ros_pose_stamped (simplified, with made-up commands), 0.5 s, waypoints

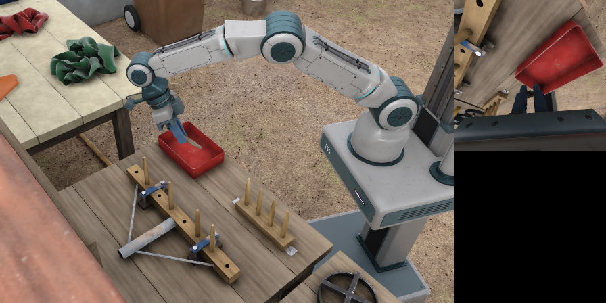R 607 -129 117, -37 23 -90, -32 -94 -11, 11. Camera 785 788 963, -23 -68 -69, -96 29 4
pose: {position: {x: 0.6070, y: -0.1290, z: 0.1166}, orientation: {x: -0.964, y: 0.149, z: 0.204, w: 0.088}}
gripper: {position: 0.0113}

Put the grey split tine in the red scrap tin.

pose: {position: {x: 0.5852, y: -0.1566, z: 0.1069}, orientation: {x: -0.908, y: 0.244, z: 0.326, w: 0.094}}
gripper: {position: 0.0000}
